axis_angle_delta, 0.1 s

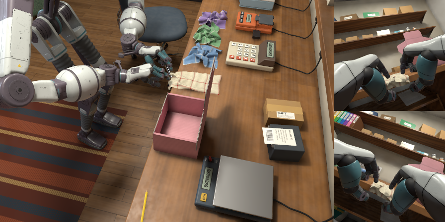R 538 -71 757, 66 38 -64, 65 13 75, 29, tips 21 24 153, 22 92 155, 9 54 93. L 523 1 757, 75 -28 -60, -64 -12 -75, 29, tips 21 -24 154, 22 -92 155, 9 -54 93. Base. Camera 1004 -1024 1743, -28 60 -75, 91 42 0

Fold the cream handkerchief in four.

right position: 0.0 0.0 0.0; rotation: -0.19 0.98 0.00 2.1; gripper: 2.9; thumb: 0.0 0.0 0.0; index: 0.0 0.0 0.0; middle: 0.0 0.0 0.0
left position: 0.0 0.0 -0.1; rotation: -0.24 0.97 0.00 2.5; gripper: 2.9; thumb: 0.0 0.0 0.0; index: 0.0 0.0 0.0; middle: 0.0 0.0 -0.1
base: 0.0 0.0 0.0
